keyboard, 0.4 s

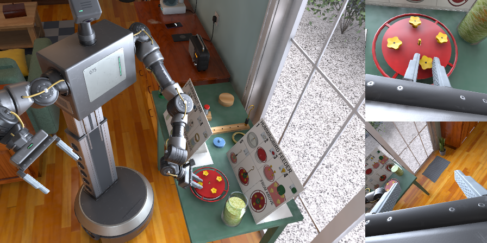R -303 732 470, 73 60 -33, -47 9 -88, 110. L 158 1267 776, 77 64 -4, -5 0 -100, 26. Camera 1324, 4 73 68, 100 -6 0

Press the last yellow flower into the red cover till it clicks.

L> r2 w1 x10
